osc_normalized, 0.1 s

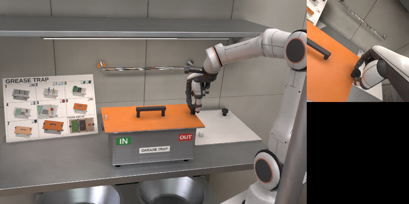R 571 -120 225, 1 0 -100, 92 -38 1, 17, tips 13 39 177, 28 90 178, 9 64 99, -14 59 88, -31 57 79. Base. Camera -352 786 761, 74 -55 -38, -58 -81 5

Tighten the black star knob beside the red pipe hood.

[0.000, 0.000, 0.000, 0.000, 0.000, 0.000, 0.96, 0.009, -0.001, 0.001, -0.002, 0.001, 0.007, 0.000, 0.000, 0.000, 0.000, 0.000, 0.000, 0.000, 0.000, 0.000, 0.000, 0.000, 0.000]
